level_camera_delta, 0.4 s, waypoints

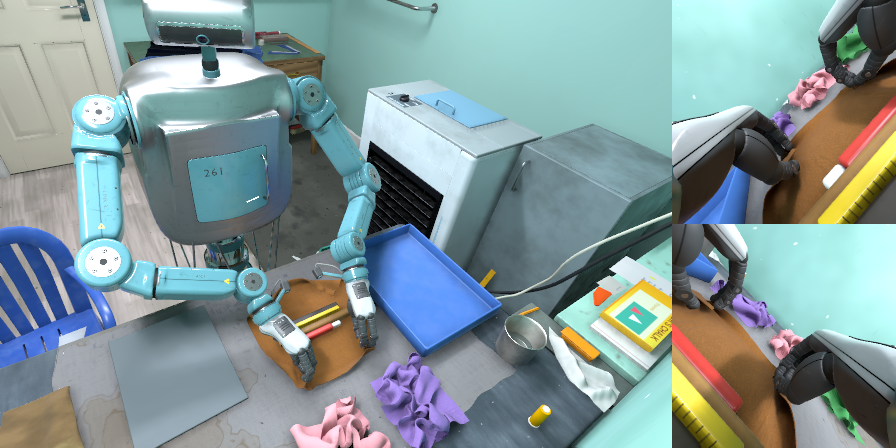R 1 793 444, 28 92 -29, 63 -40 -66, 0, tips 17 45 119, 21 56 122, 4 62 123. L 135 792 532, 14 92 -38, -31 40 86, 18, tips 15 -31 124, 21 -63 125, 4 -65 125. Base. Camera 814, 6 64 77, 100 -9 0

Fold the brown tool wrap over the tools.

R504502494507500507500t500506499i500495499m500496500 L502503495509500504491t500497501i500506501m500508500 B500500500
